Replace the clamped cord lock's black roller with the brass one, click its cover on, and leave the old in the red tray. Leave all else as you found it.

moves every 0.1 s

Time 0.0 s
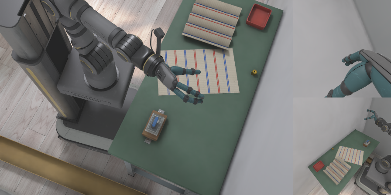C569 R533686331597518486494460409081t513490603i518589604m503590605e430704411

R501500499
B500505500
B500517500
B500534500
B500547500
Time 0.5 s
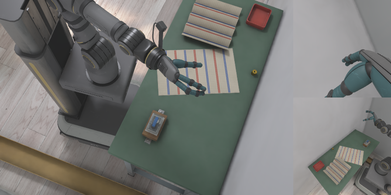C569 R535686339597518486495460409081t513490603i518589604m503590605e432704417

B500554500
B501554500
B501547500
B500534500
B500517500
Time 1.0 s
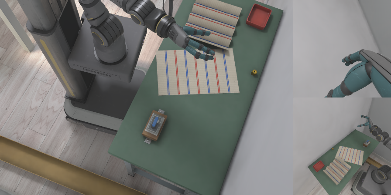C569 R542686362597518486494459409081t513490603i518589604m503590605e439704440

hold
hold
hold
hold
hold
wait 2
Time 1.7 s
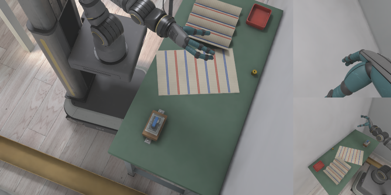C569 R542686361597518486494460409081t513490603i518589604m503590605e439704441

Ri499500500m500489500
Ri497500500m500467492
Ri496500500m501453473
Ri496500500m502461461
Rm502481467
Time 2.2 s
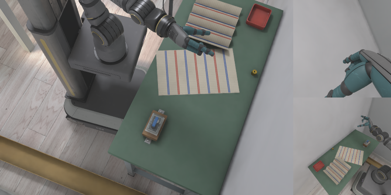C569 R542686361597518486494460409062t513490603i513588604m505539574e439704441

hold
Rm500499494
hold
hold
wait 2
Re503500504
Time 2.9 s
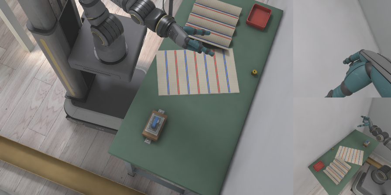C569 R542686361597518486494460409060t513489603i513588604m505537563e439704441

hold
hold
Re504500505
hold
Ri500499500e507500507
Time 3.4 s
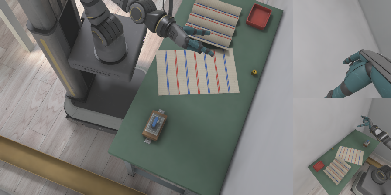C569 R542686361597518486494459409060t513489603i513587604m505537563e440704443

R500501498499499500500t500506501i500494501
R499503497497498501500t500511501i500489501
R496507494494495503500t500512501i500490500e497500496
R493511491490492505500t500512500
R490515489487489506500t500502500i500504499
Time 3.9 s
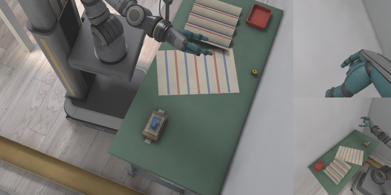C569 R540688360597520490501452412039t513504605i513574606m505537563e441704443

R488518487484487507500t500514500i500490500m500500498
R487520486483486508500t500503500i500498500m500500499
R487521486482485508500t500502500i500498500
R487521486482485508500t500508499i500492499
R487520486482485508500t501522496i502478496m500500498
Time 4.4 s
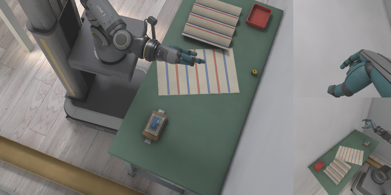C569 R534696355595530504524434429026t513513604i513566605m505537562e441702437

R487520486482485508500t500501500i500498500m500500501
R487520486482485508500t500490501i500510501m500500501
R487520486481485508500i499514501
R487520486481485508500
R487520487482485508500
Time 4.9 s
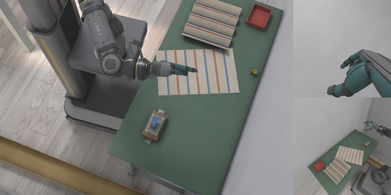C569 R528705350589543513544422456033t513508605i513571605m505537562e449698427

R487520487482485508500
R488520487482485508500
R488519487482485508500
R488520487482485508500
R488519487482485508500
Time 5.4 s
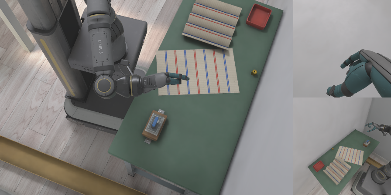C569 R522713345580557518560421487034t513507605i513571605m505537562e461697415

R488520487482485508500
R488520488482485508500
R487520488482485508500
R487519488482485508500
R487520488482485508500
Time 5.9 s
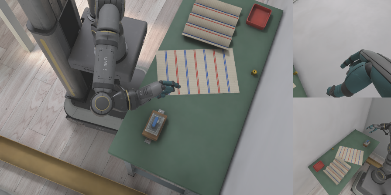C569 R517722340569571517568429521034t513507605i513571605m505537562e471700402

R488520488482485508500e508511474
R488520488482485508500e502510476
R488519488482485508500e498509478
R487519488481485507500e496509480
R487520488481485508500e494508482
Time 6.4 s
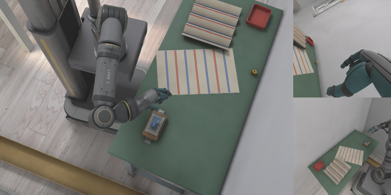C569 R511731335557581511567446552034t513507605i513571605m505537562e473704392

R487520489481485508500e492508485
R487520489482486508500e492507487
R487520489482486508500e495506488
R487520488482486508500e498506490
R488520489481485508500
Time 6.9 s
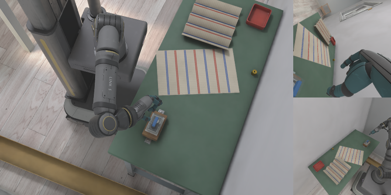C569 R505739330546589499558470576034t513507605i513571605m505537562e470707386

R488520489481485508500
R488519490482486508500
R488518490483487508500
R490515492486489506500
R493511494490492505500
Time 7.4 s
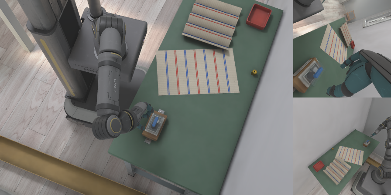C569 R500747325539591485544496590034t513507605i513571605m505537562e472708385

R496507496494495503500
hold
hold
hold
R501500501
R503504502
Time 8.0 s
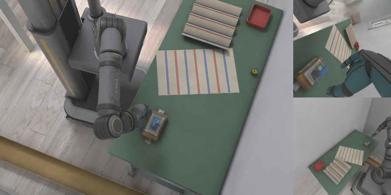C569 R499748324537591483541500591034t513507605i513571605m505537562e472708385

R507510505
R513520508
R518528512
R520533514
R519535514
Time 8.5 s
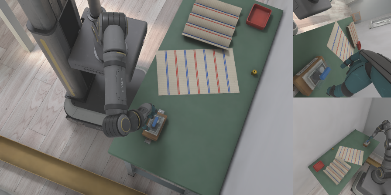C569 R505758328537591483541500591034t513507605i513571605m505537562e473707388

R514532510
R508528506
R504521502
R501516501
R501509500
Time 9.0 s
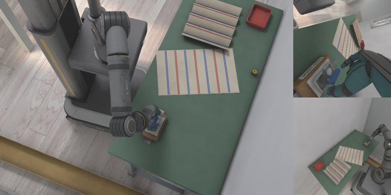C569 R507768330537591483541500591034t513507605i513571605m505537562e475707389

hold
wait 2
R500499501t500502500i500497500
Rt500504500i500495500
R499499501i500495500
Rt500504500i500495500
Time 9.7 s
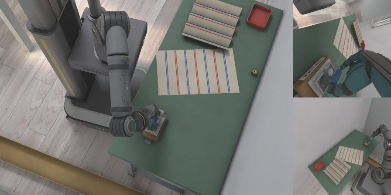C569 R507768331537591483541500591028t513511605i513566605m505537562e475706389

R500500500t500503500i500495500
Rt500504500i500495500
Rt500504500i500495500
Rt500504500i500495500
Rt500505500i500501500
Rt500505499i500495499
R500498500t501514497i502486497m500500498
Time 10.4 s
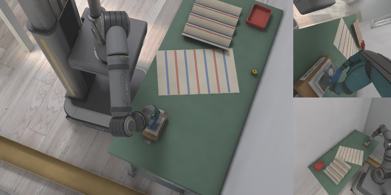C569 R507768330537591483541500591021t513516605i513562605m505537562e475706389

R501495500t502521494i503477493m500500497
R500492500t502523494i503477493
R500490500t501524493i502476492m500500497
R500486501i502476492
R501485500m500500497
